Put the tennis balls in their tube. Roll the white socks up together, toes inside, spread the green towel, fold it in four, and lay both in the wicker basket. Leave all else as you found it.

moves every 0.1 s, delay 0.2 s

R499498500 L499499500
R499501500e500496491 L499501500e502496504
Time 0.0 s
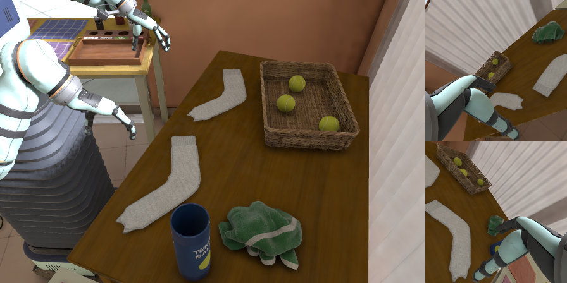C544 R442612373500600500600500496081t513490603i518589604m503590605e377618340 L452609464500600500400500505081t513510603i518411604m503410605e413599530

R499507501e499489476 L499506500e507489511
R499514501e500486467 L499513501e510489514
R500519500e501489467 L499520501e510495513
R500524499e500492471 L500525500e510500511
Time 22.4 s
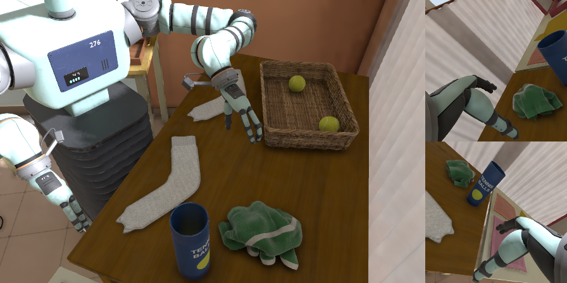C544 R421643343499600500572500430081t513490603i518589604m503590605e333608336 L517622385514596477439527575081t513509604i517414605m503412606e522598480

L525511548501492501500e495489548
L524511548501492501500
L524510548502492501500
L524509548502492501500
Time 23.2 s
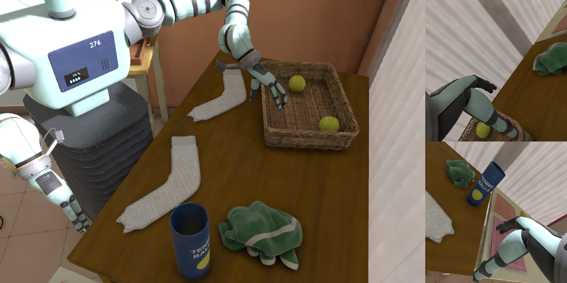C544 R421643343499600500572500430081t513490603i518589604m503590605e333608336 L539632427516597483423523559081t513509604i517414605m503412606e514588521

L524510547501492501500
L524510547501492500500
L524509547501492500500
L524509548501492501500
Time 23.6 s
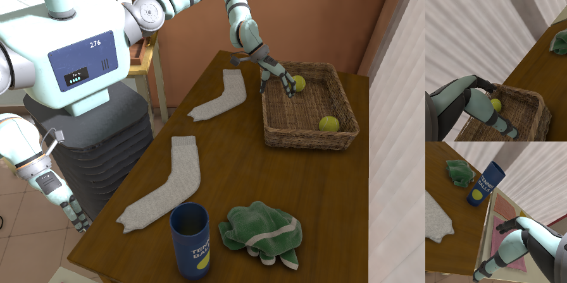C544 R421643343499600500572500430081t513490603i518589604m503590605e333608336 L550637448517598487416521549081t513509604i517414605m503412606e505577533

L524510547501492501500
L524510547501491500500
L524510548501491500500
L523510548502492501500
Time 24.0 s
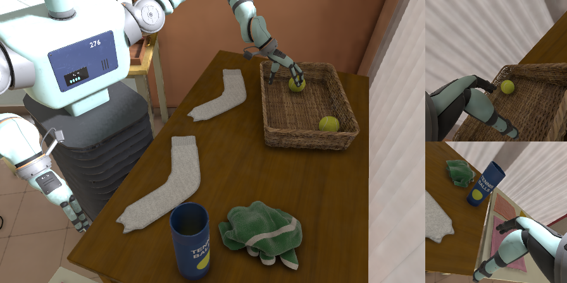C544 R421643343499600500572500430081t513490603i518589604m503590605e333608336 L561642468517598490410520539081t513509604i517414605m503412606e498568537

L523510547502492501500
L524509547501492500500
L524509546501492500500
L522509545501492500500
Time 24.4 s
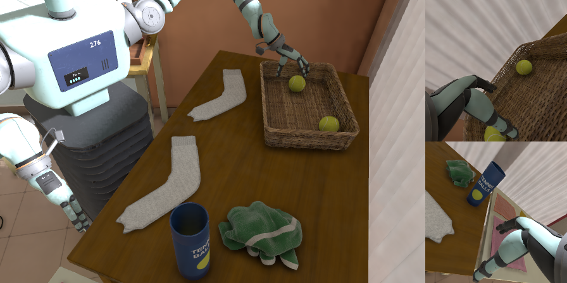C544 R421643343499600500572500430081t513490603i518589604m503590605e333608336 L572647489517598493406518528081t513509604i517414605m503412606e496565537

L520508541501493500500
L517506533501494500500
L511504523501496500500
L505501511
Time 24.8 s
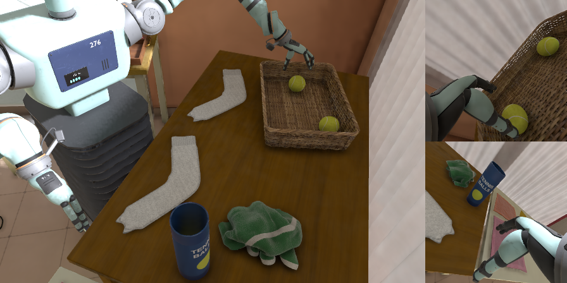C544 R421643343499600500572500430081t513490603i518589604m503590605e333608336 L582652508517599496403517518081t513509604i517414605m503412606e498568538

hold
hold
hold
hold
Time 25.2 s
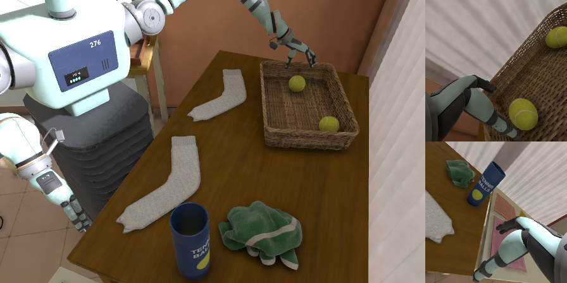C544 R421643343499600500572500430081t513490603i518589604m503590605e333608336 L585653513517599497403517515081t513509604i517414605m503412606e499570538

L498498499
L497498498
hold
hold
L499507500t500497501i500499500
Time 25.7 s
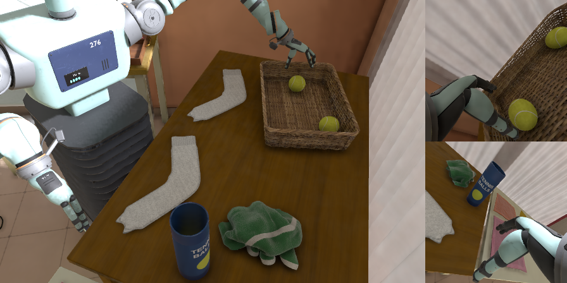C544 R421643343499600500572500430081t513490603i518589604m503590605e333608336 L584653512517599497403517515081t513509604i517414605m503412606e499570538

L500516499
L502522499t500493502i500502501m500501500
L502527499t500499500i500501500
L502529499t500499500m500500499
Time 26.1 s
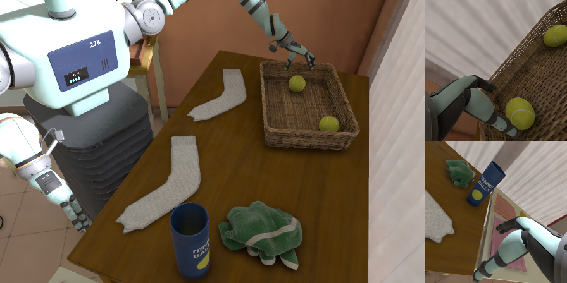C544 R421643343499600500572500430081t513490603i518589604m503590605e333608336 L584656512517599497403517515081t513507604i517414605m503412606e500572538

L502527499t500495501i500502501m500502500
L501523499t500501500i501497499
L501518499t500498500i501497499
L499510499t500494501i500501500m500502500
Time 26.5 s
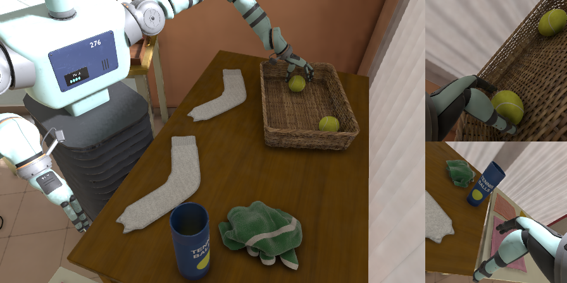C544 R421643343499600500572500430081t513490603i518589604m503590605e333608336 L586669511516599497403517515076t513503605i517418606m503413605e503583537

Lt500501500i499500500m500501500
Lt500504499i500500499
Lt500506499
hold
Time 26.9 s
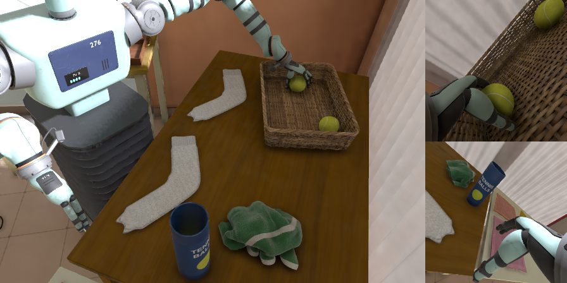C544 R421643343499600500572500430081t513490603i518589604m503590605e333608336 L586675511517599497403517515073t513501606i518416606m503415605e505588537

Lt500497500i500504500m500505500
Lt500490500i500510501m500510500
Lt500489500i500512501m500511500
Lt500491499i500505500m500505500
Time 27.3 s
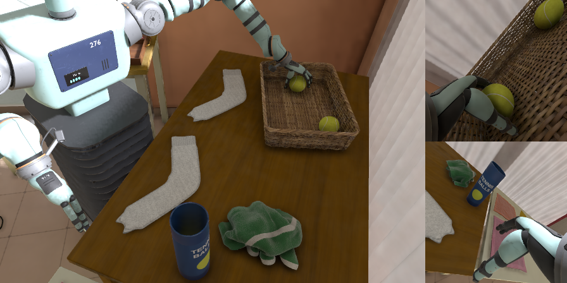C544 R421643343499600500572500430081t513490603i518589604m503590605e333608336 L586675511517599497403517515076t513505605i518417605m503416605e505588537

Lt500504500i500498500m500505500
Lt500498500i500501500m500501500
Lt500492500i500506500m500502499
Lt501484500i500510500m500503499
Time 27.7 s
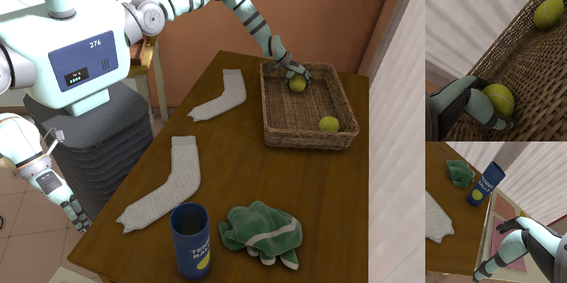C544 R421643343499600500572500430081t513490603i518589604m503590605e333608336 L586675511517599497403517515060t513497605i518424605m504426605e505588537

Lt501487500i500508500
Lt501486500i499510500m500506500
hold
hold
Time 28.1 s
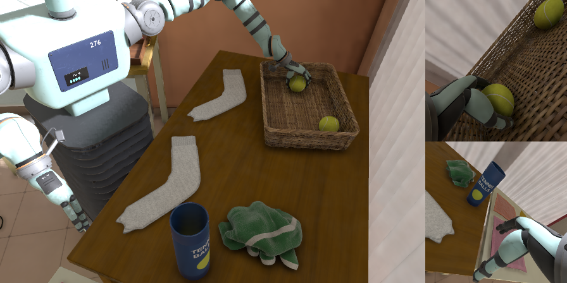C544 R421643343499600500572500430081t513490603i518589604m503590605e333608336 L586675511517599497403517515056t513494605i518426605m504427605e505588537

L498486500t500487499
L498473498
L496460496
L494451494
